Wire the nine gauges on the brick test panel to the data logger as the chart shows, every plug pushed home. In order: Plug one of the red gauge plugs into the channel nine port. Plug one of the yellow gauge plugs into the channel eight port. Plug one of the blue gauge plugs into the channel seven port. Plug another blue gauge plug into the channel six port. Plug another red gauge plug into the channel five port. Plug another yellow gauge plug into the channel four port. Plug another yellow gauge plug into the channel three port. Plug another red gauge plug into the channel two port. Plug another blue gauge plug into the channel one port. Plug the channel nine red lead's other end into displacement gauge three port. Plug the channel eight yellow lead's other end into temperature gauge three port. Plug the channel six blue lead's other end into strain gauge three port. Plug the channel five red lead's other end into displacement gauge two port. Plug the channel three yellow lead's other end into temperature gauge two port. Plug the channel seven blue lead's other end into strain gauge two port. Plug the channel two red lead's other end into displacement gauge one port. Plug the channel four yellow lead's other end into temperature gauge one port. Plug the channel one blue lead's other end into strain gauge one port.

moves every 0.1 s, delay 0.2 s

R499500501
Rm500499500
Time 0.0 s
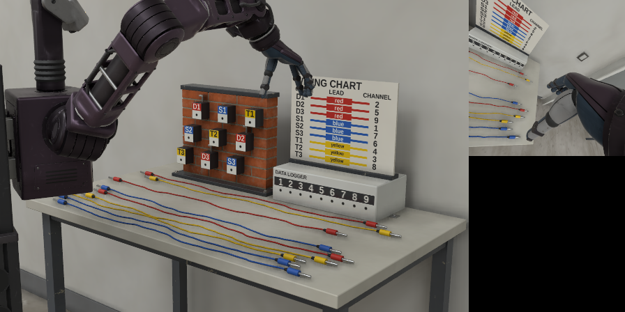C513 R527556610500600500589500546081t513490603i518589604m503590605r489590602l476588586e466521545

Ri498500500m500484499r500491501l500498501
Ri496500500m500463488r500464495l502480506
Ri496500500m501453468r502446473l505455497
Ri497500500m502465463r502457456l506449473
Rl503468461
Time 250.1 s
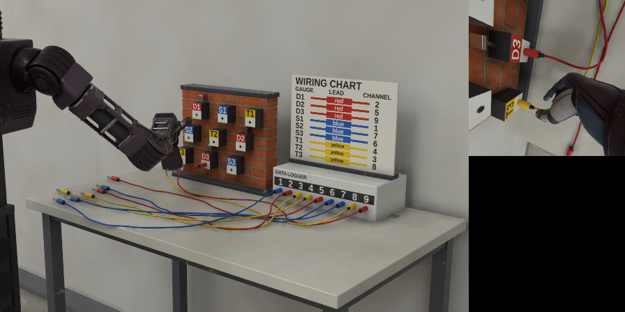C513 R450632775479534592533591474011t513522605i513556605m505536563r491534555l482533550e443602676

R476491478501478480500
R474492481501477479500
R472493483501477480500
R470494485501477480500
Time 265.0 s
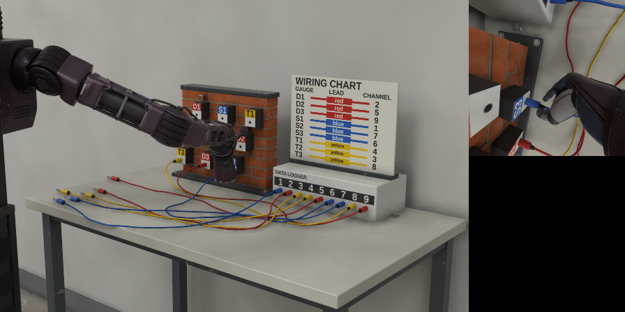C513 R492634749479535591533591473011t513523604i513556605m506537559r492534552l482534547e461583657

Rl500500501
R499498498m499500501
R500497495
R501495490
R502494486
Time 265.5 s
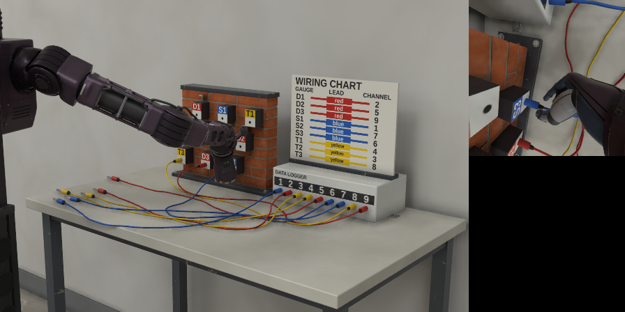C513 R492634749479535591533591473012t513522604i513556605m506537561r492534555l482534549e461583657

R498492483
R490491482
R478489488501495496500
R464488498501488489500
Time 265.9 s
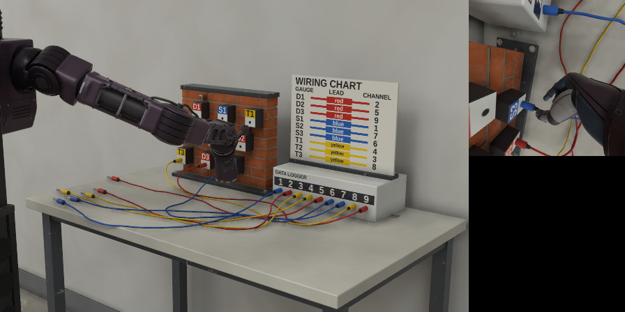C513 R493632744479535591533591473012t513522604i513556605m505537562r492534555l481534549e462580652

R452489509501481483500
R443490519500478480500
R440493525500478479500
R439494529501478479500
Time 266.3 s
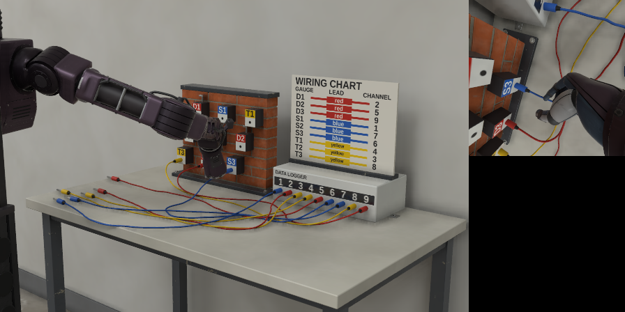C513 R481628742472537589547586479012t513522604i513556605m505537562r492534555l481534549e464576645

R440495531501478480500
R440496532501478480500
R441498533501478480500e489521534
R441500534501478480500
